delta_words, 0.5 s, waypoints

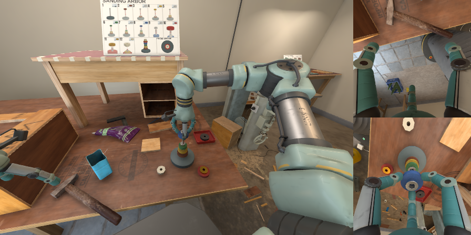R 32 360 419, 0 100 0, -3 0 100, 44, tips 0 -30 146, 25 15 146, -26 15 146. L -401 316 135, 0 100 0, 91 0 42, 142, tips 0 82 147, 71 -41 147, -71 -41 147. Base. Head -25 33. Camera 1302, 0 55 84, 100 0 0

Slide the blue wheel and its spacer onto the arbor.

R right 1 down 50 tipaway 0 close 14t500500500i499500500m501499500 L right 0 B500500500
